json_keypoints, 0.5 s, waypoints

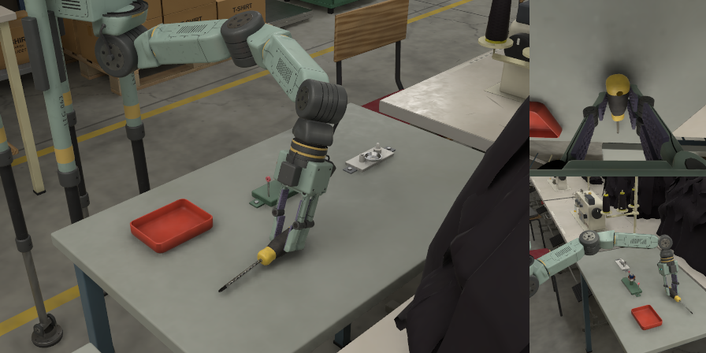R 819 -359 32, -11 -35 -93, 96 -29 0, 33. Base. Camera 1233 -1251 725, -39 77 -50, 90 44 -2
{"arm": {"points": [831.8, -316.5, 143.5, 793.8, -351.5, 32.1, 844.1, -366.6, 32.0]}, "base": [0.0, 0.0, 0.000]}

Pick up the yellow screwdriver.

{"arm": {"points": [819.2, -321.0, 238.4, 801.7, -337.4, 120.4, 819.8, -345.8, 120.6]}, "base": [-0.1, 0.2, 0.000]}
